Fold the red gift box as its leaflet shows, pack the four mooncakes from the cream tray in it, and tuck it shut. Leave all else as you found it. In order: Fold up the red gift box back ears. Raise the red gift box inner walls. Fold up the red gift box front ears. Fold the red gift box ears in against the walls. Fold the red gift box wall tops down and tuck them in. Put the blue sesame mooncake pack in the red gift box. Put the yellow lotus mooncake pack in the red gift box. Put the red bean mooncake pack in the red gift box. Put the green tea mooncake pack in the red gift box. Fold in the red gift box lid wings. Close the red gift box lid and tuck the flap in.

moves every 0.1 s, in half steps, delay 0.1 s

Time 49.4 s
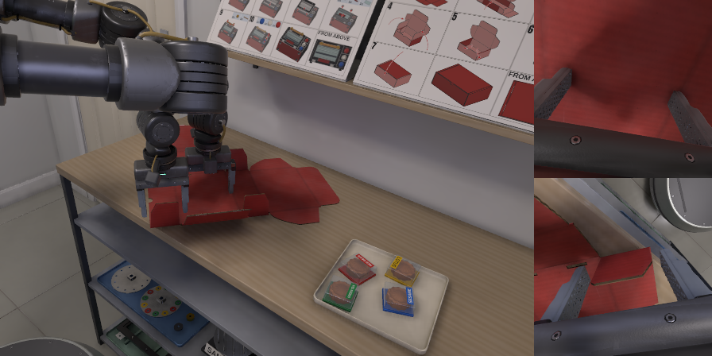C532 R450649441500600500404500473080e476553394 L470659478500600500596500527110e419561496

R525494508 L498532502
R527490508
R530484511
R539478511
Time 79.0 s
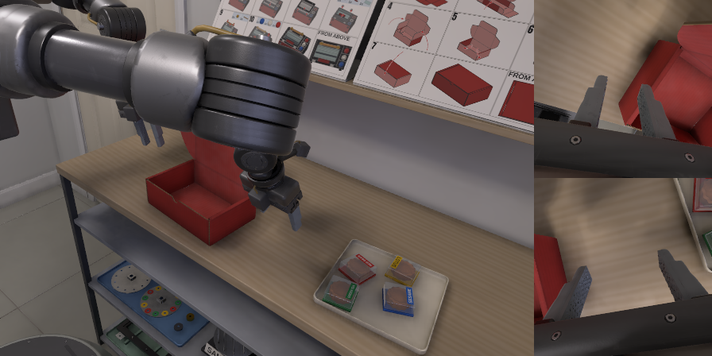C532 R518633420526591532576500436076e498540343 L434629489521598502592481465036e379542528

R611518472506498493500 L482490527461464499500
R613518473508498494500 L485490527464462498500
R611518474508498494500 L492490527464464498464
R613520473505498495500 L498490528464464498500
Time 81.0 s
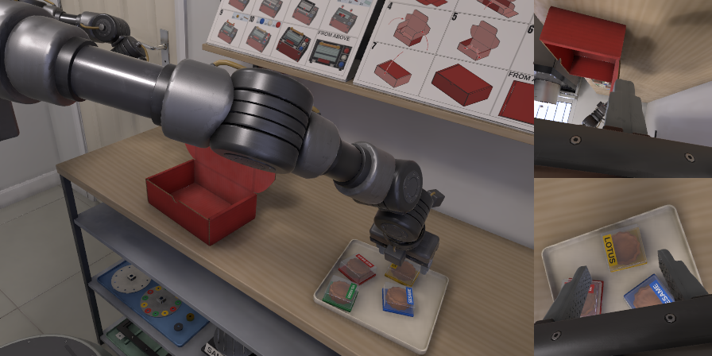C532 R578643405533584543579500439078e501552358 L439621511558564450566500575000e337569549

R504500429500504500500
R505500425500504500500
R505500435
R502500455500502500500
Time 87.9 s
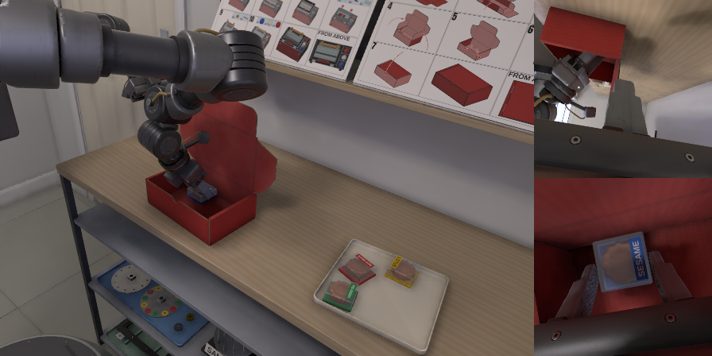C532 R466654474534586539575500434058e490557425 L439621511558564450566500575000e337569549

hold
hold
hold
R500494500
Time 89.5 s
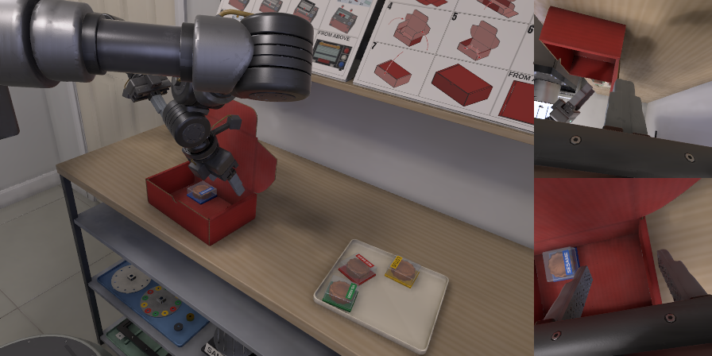C532 R488632447533586539576500435075e504541385 L439621511558564450566500575000e337568549

R586498401500496498500
R594496405500496498500
R599504418
R608508430500496500500
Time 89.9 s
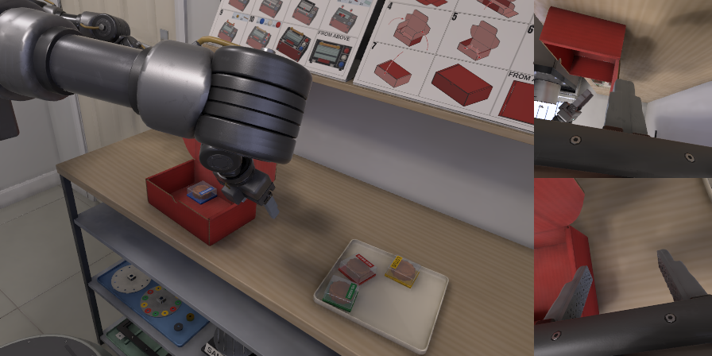C532 R507632427533585541578500437075e499543346 L439621511558564450566500575000e337569549

R616514449500496498500
R622518462
R624522469500498498500e506500510
R624520471500496500500e514498528
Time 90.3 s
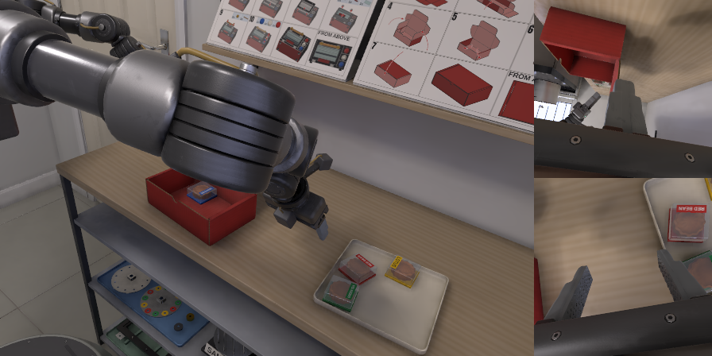C532 R532635416532585542579500439075e494544335 L439621511558564450566500575000e337569549

R624518471
R626520471500498498500
R622522470500498498500
R619520472500498498500
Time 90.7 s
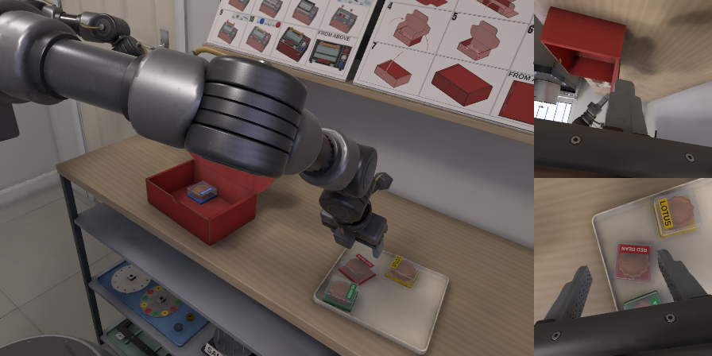C532 R558639410531584544581500441075e497545343 L439621511558564450566500575000e337569549

R604516477500498498500
R578514483
R541508491
hold
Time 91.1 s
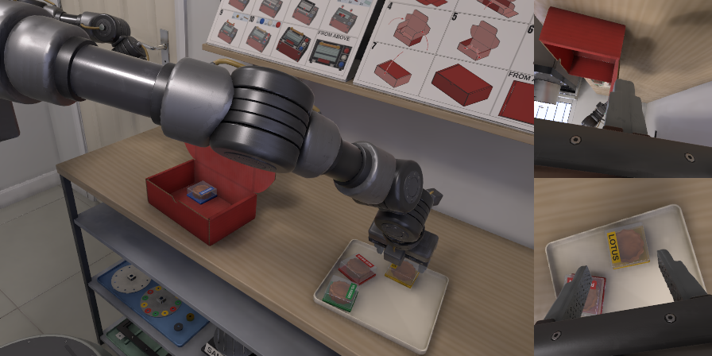C532 R578642406531584545582500442075e501551357 L439622511558564450566500575000e337569549

R500500500
hold
hold
hold
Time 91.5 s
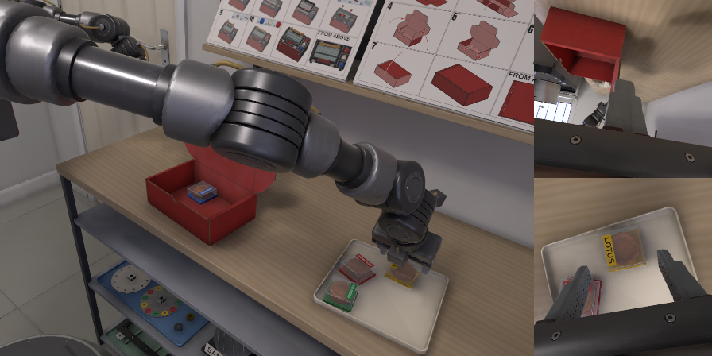C532 R578643405532584544581500442075e501553359 L439621511558564450566500575000e337569549

hold
R509522512
R519546525
R521556532
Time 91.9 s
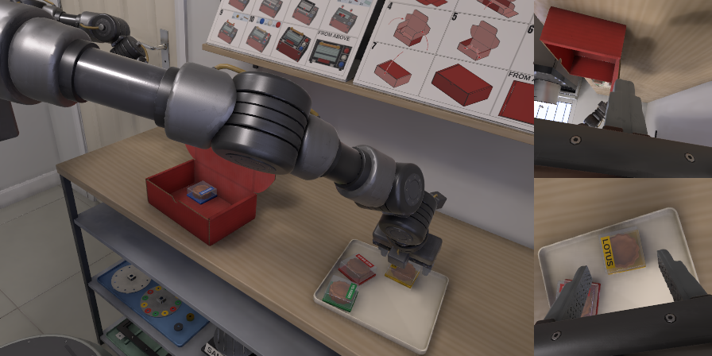C532 R580646407531584544581500442075e502554361 L439621511558564450566500575000e337569549

R518548527
R509530514
hold
hold
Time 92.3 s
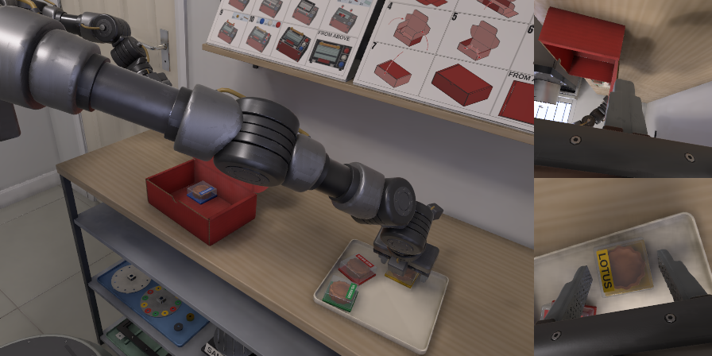C532 R583654411531584544581500442075e500567375 L439622511558564450566500575000e337569549

R500498500500500500480
hold
hold
hold
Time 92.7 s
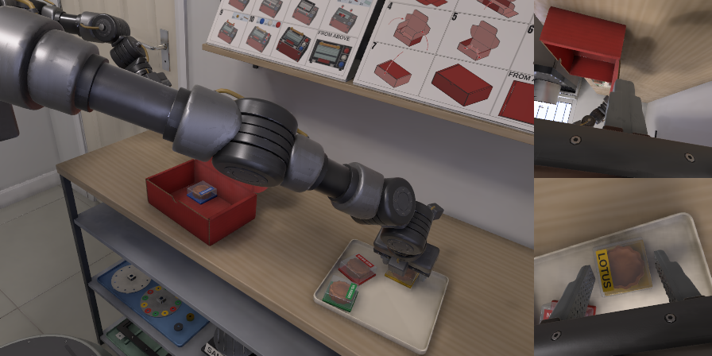C532 R583654411531584544581500442061e500568376 L439622511558564450566500575000e337569549

hold
hold
hold
hold
R491468488
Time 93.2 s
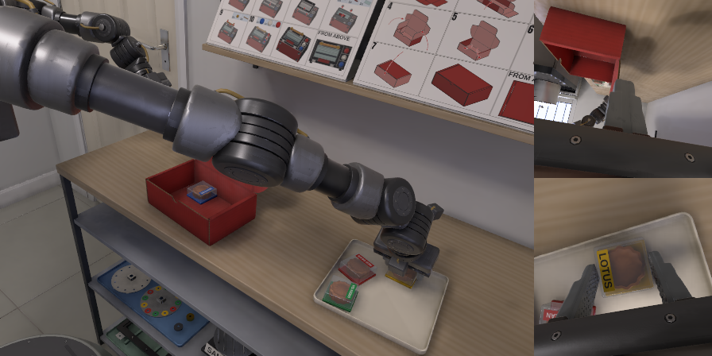C532 R583654411531584544581500442058e500568376 L439621511558564450566500575000e337569549

R479440477
R453432473
R424442481500500500500
R404456498500502500500
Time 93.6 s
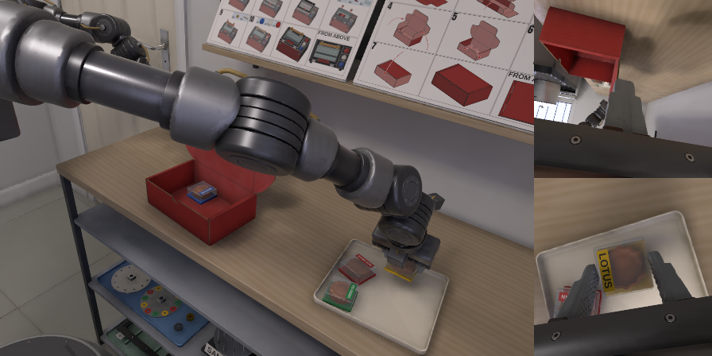C532 R578645408532584544581500442058e502554361 L439622511558564449566500575000e337569549

R391468520500502502500
R384478531500502502500
R382480530500502502500
R384480531500502502500
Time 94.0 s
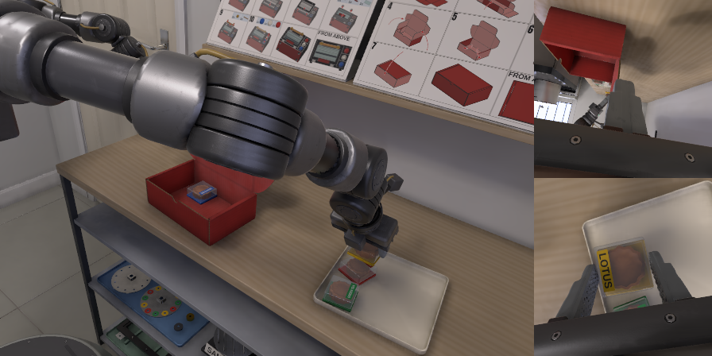C532 R556638410532584543580500440058e497545342 L439622511558564449566500575000e337569549

R385480529500502502500
R382480530500504502500
R384480531
R387482538500502502500
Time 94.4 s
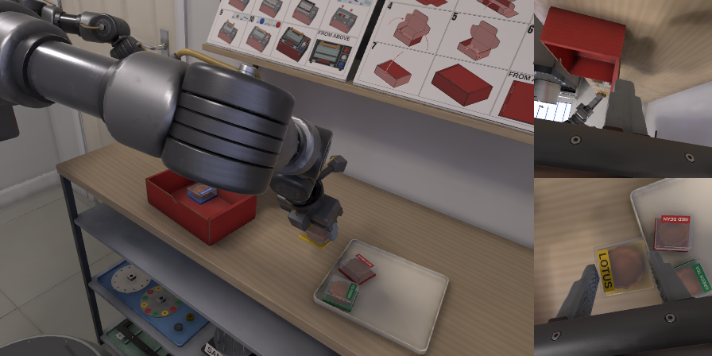C532 R532633416533585542579500438058e493544334 L439621511558564450566500575000e337569549

R389486546500502502500
R396492560500502502500e528498568
R407498575500502502500e539498599
R416500587500502502500e543500627
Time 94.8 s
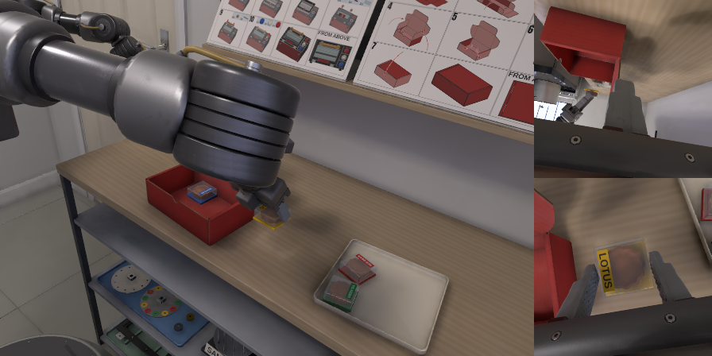C532 R508630425533585541578500437058e496544340 L439621511558564450566500575000e337569549

R421506593500504502500e536500654
R423506593
R425504594500502502500
R434502581500502502500
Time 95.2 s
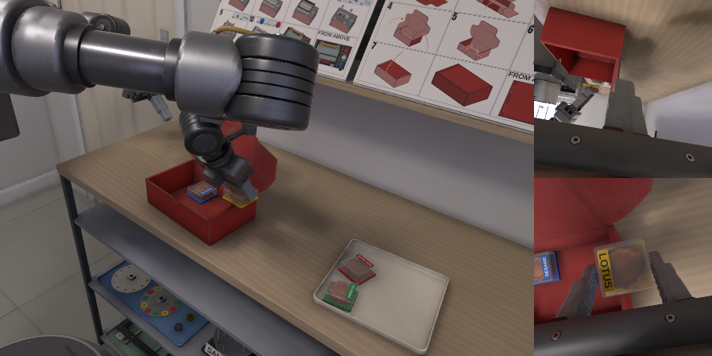C532 R492631444534585540576500435058e504544371 L439622511558564450566500575000e337569549

R449502562
R470500534498502500500
R489500512
hold
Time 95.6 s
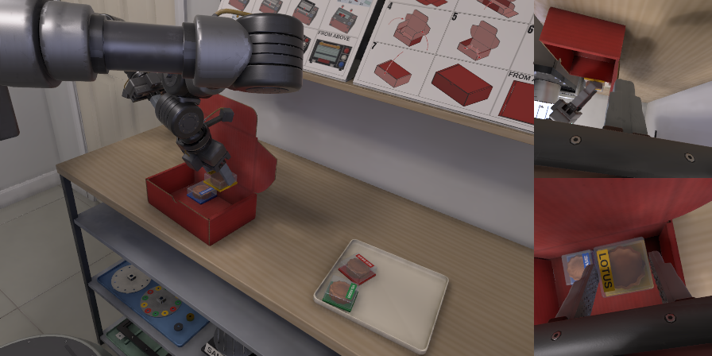C532 R481632457534586539576500435058e502543397 L439622511558564449566500575000e337569549

hold
R505532505
R509564512e498548491
R512582511e497560487
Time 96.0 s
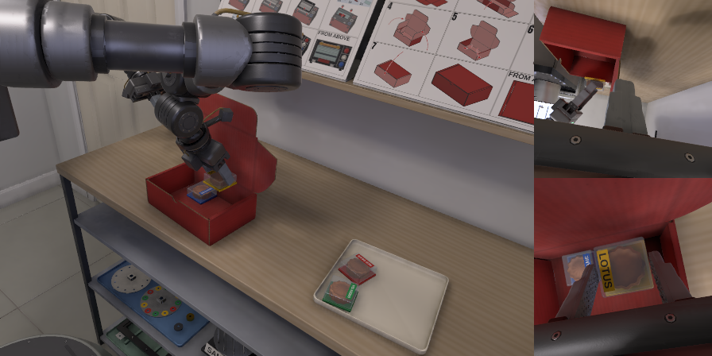C532 R481634458534586538575500434058e502545397 L439621511558564450566500575000e337569549

R509584506e495562485
R504574501e493556486
R500554500e494540490
R498528500
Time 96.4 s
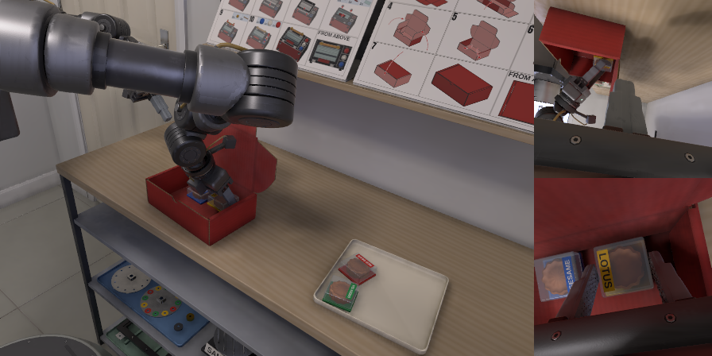C532 R483651460534586538575499434058e501557396 L439622511558564450566500575000e337569549

hold
hold
hold
R500502498500500500512
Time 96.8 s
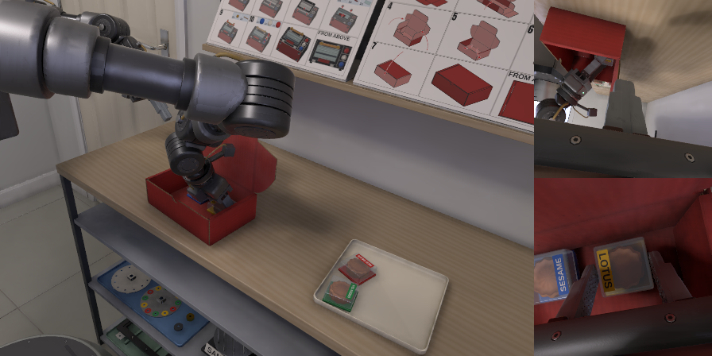C532 R482654460534586539576500434058e500560395 L439622511558564450566500575000e337569549

hold
hold
hold
R500494502
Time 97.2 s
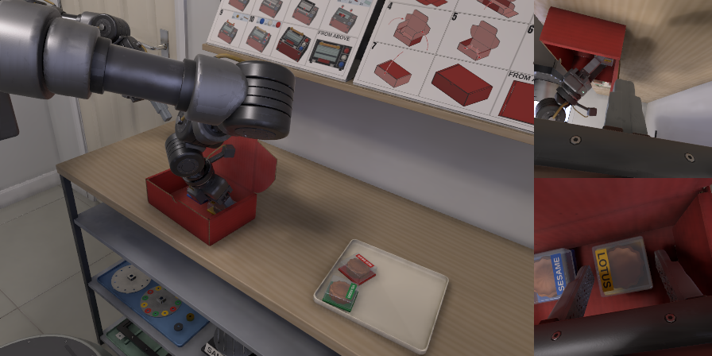C532 R482655459534586539576500434070e500560395 L439622511558564450566500575000e337569549

R497470497
R493444494
R490422490
R493414486e508436510
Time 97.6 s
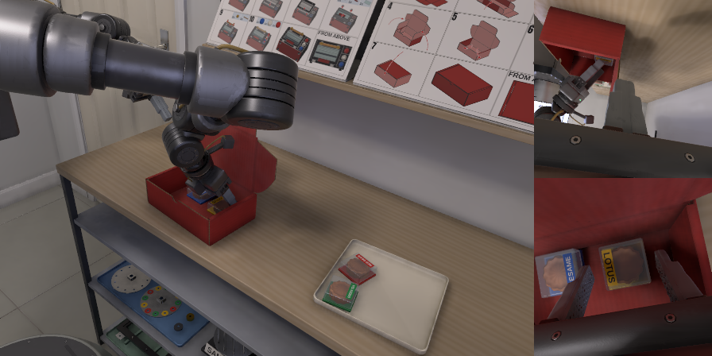C532 R481647459534586539576500435070e501556395 L439622511558564450566500575000e337569549

R514426476e510438482
R536448461500502502506
R558472435497504505500
R572488410494506507500
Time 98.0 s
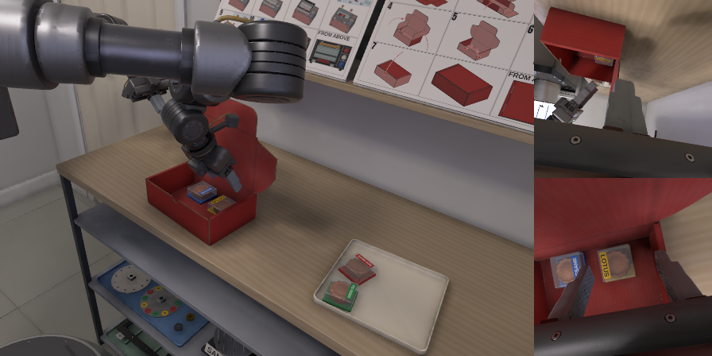C532 R486633452534586539575500434070e503545389 L439622511558564449566500575000e337569549

R579496399492508506500
R579496399492510506500e485486367
R582498404492510508500e478484382
R588504413492510508500
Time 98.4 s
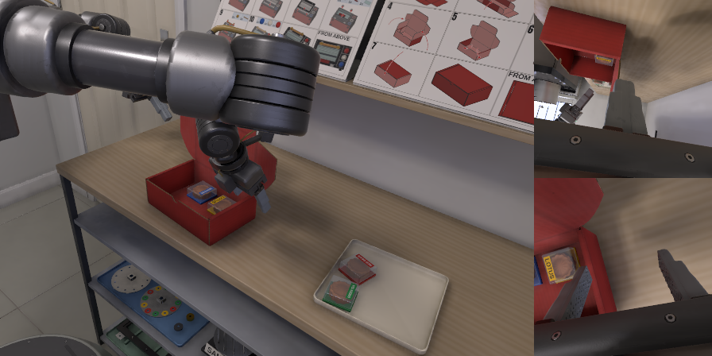C532 R502632432531590532571500429076e503542360 L439621511558564450566500575000e337569549

R601514429492510508500
R611522444492508508500
R615528457492508508500
R617530463492510506500
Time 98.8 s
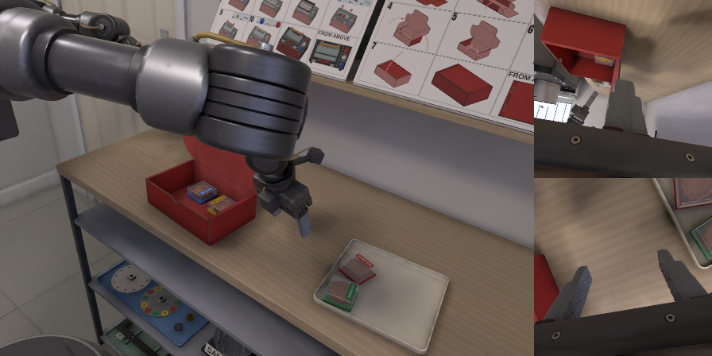C532 R524635418527593525566501425076e499542346 L439621511558564450566500575000e337569549

R616530469492510506500
R611528470492508506500e515504553
R594524474495506505500
R574518480495506503500
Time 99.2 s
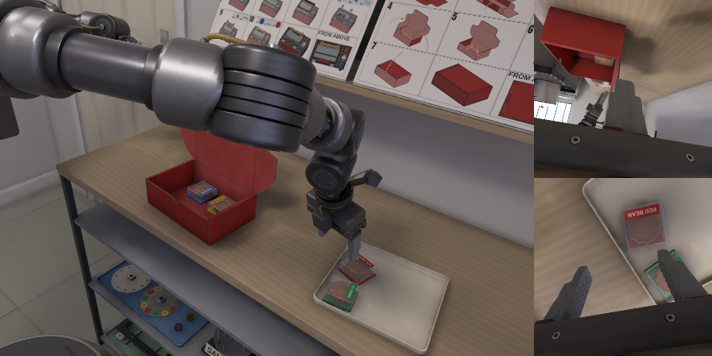C532 R548641411523596519561501421076e501543353 L439621511558564450566500575000e337569549

R540510489
R513502499
hold
hold
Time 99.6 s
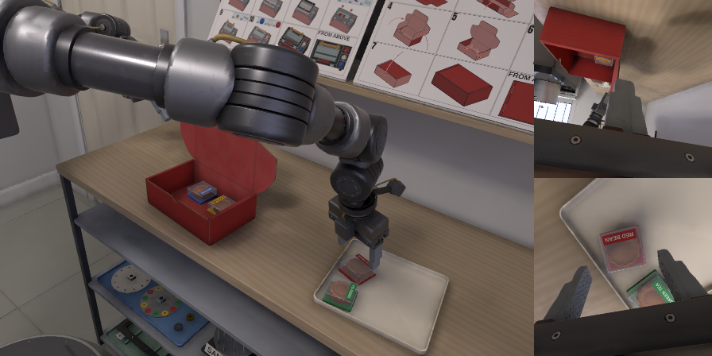C532 R555643409522596517560500420076e502545359 L439622511558564450566500575000e337568549

hold
R500500500
R504514501500498500500
R507536504500494500500
R511550507500494500500
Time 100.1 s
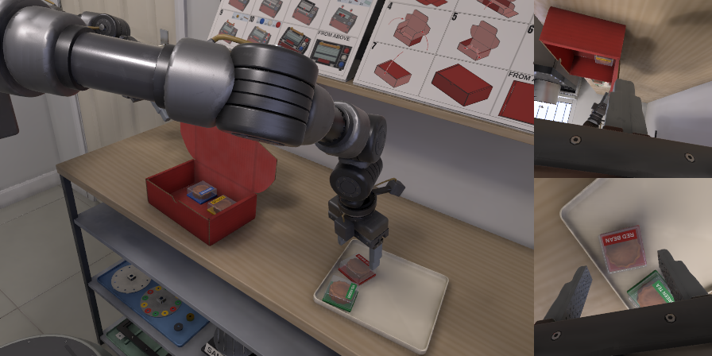C532 R556644409522596517560500420076e502546360 L439621511558564450566500575000e337568549

R513552507
R509538506
R503518503
hold
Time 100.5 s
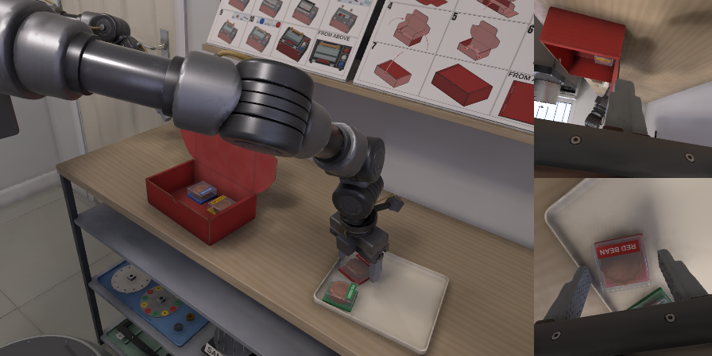C532 R558654410521596517562500422076e503552366 L439622511558564450566500575000e337568549

hold
R500498500500500500479
hold
hold
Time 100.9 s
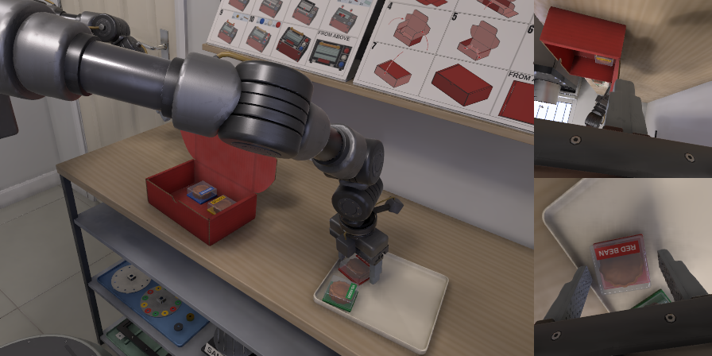C532 R558655410521596517562500422076e503552366 L439621511558564450566500575000e337568549

hold
hold
hold
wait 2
R491462494
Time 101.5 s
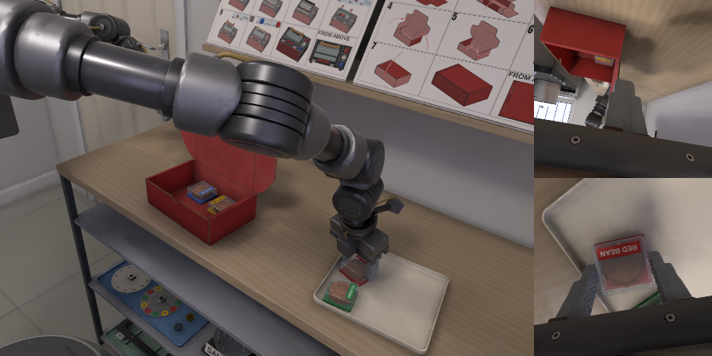C532 R558655410521596517562500422058e503552367 L439622511558564450566500575000e337568549

R479428491
R445422500500498500500
R409438514500496500500
R385450527500494500500
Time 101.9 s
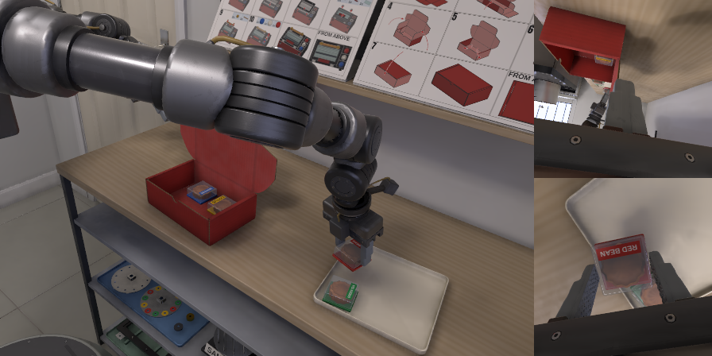C532 R550642410521596517563500422058e502545358 L439622511558564450566500575000e337568549

R381462534500494500500e494478472
R376466539500494502500
R378468540500494502500
R377472546500494502500
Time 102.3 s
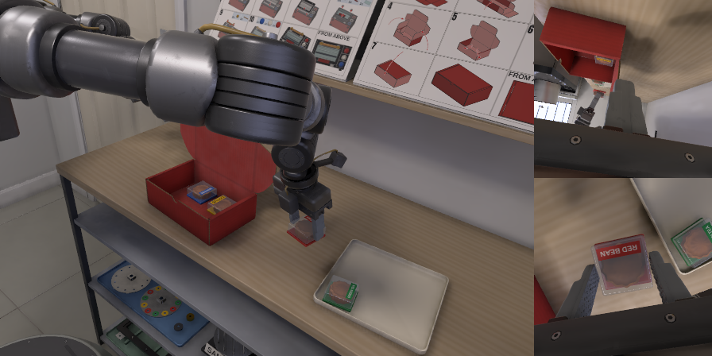C532 R525634417521596518566500425058e500540350 L439622511558564450566500575000e337569549

R380480550500494502500
R385490562500494502500e519492576
R389500573500494502500e521492605
R389504579500494502500e518496627
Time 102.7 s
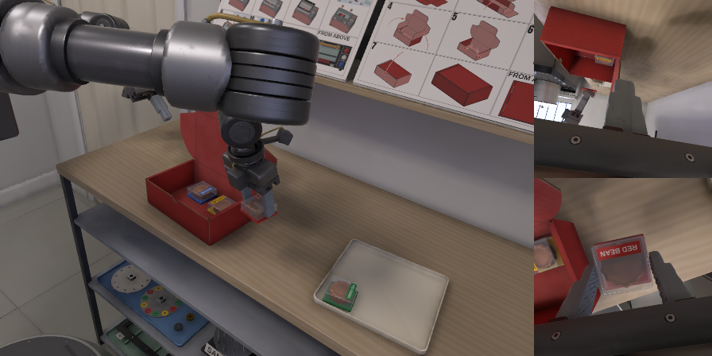C532 R501630428520596519569500428058e502539359 L439621511558564450566500575000e337569549

R391504580500494502500e507502637
R392504578500494500500e495502649
R392504578500494500500e482502658
R394504576502494502500e470500655
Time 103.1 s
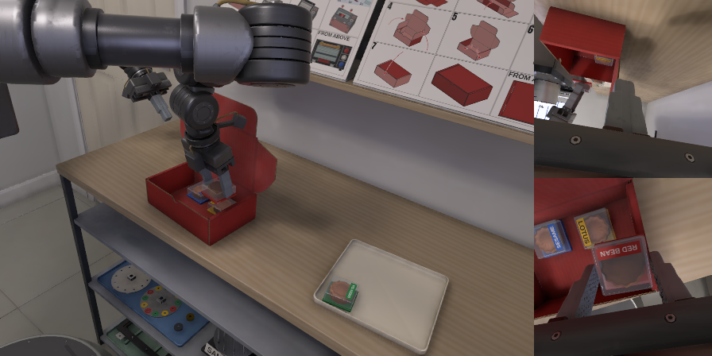C532 R478631445519596520572500431058e504538388 L439621511558564450566500575000e337568549

R397506573500494502500 Le498504502
R413500566500494500500
R433502548e452482600
R462504524e471482557
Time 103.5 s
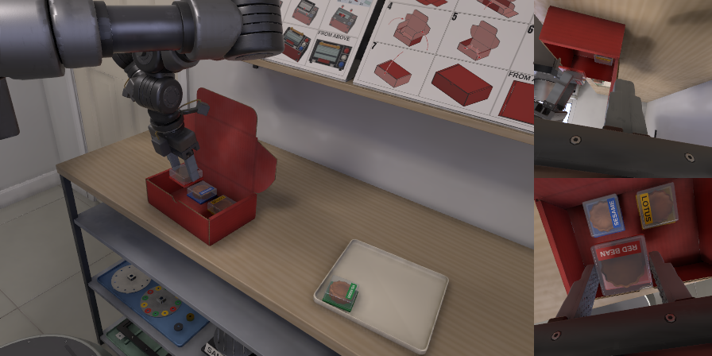C532 R458632459518596520575500434058e495538418 L439622511558564449566500575000e337568549

Re489490520
hold
hold
hold
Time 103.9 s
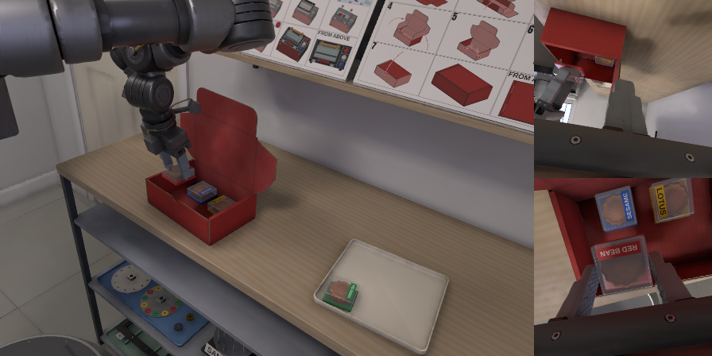C532 R455632461518596520575500434058e491536426 L439622511558564449566500575000e337569549

hold
R498498502
hold
hold
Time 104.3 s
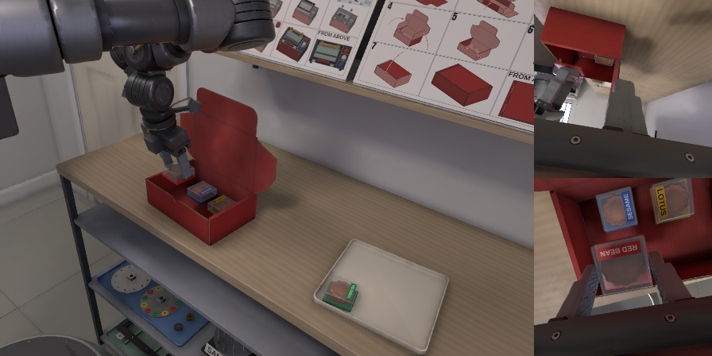C532 R455632461518596521575500434058e491536426 L439621511558564450566500575000e337568549

hold
R500532500
R500564500
R500584498
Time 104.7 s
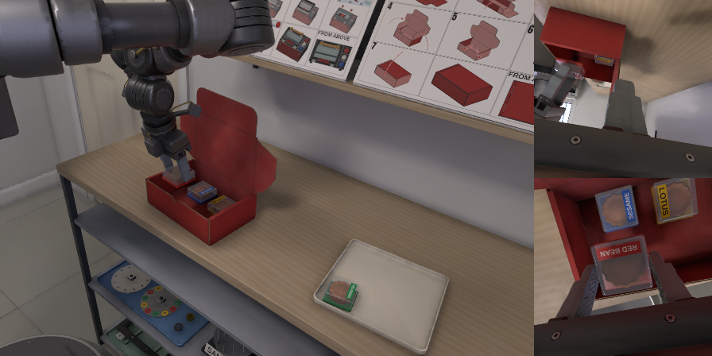C532 R455637461518596520575500434058e491538426 L439621511558564450566500575000e337568549

R500584498e497570495
R500572498e497556495
R498550500
R498526500
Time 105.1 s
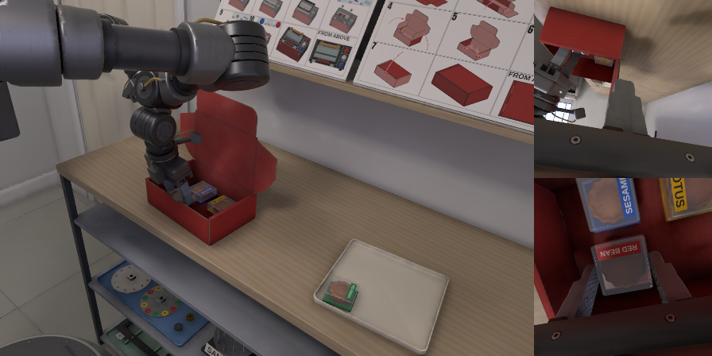C532 R455653461518596520575500434058e490552425 L439622511558564450566500575000e337569549

R500508500
hold
hold
R500500500500500500512
hold
